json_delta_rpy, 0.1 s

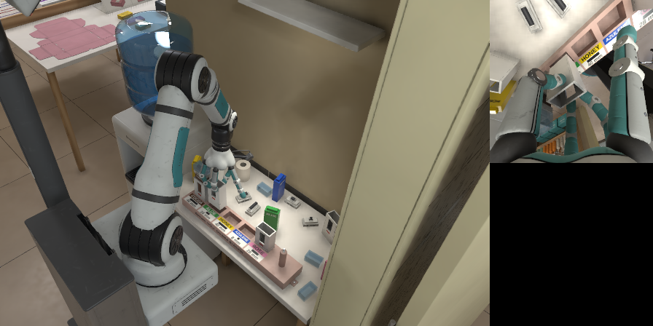R 439 234 157, -19 -7 -98, -98 2 18, 33, tips 0 -28 146, 98 -32 141, 13 17 146, -15 19 146, -90 -29 145. Base. Camera -191 -551 1185, 51 53 -68, 74 -68 3

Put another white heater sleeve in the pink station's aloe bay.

{"arm": {"position": {"x": -0.7, "y": -1.4, "z": -2.3}, "grip": 0.12}}
